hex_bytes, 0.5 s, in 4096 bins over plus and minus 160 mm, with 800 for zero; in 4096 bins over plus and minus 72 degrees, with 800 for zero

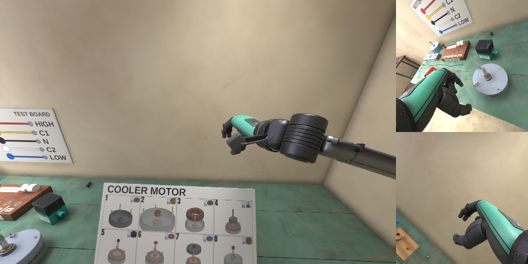R 101 190 394, -16 82 56, -21 -58 79, 43, tips 15 18 124, 24 75 125, 6 75 125, -10 40 66, -21 39 59. L -589 390 172, 6 100 1, 63 -4 -77, 32, tips 15 -13 125, 15 -78 125, 6 -43 74, -10 -40 66, -21 -39 60. Base. Camera 1368, 0 37 93, 100 -1 0

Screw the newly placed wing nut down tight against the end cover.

8008008008008008008E48008008008008008008008008008008008008008008008866F48007F486A447EA180575B7F48088A77F6800800800800800800800800800800800800
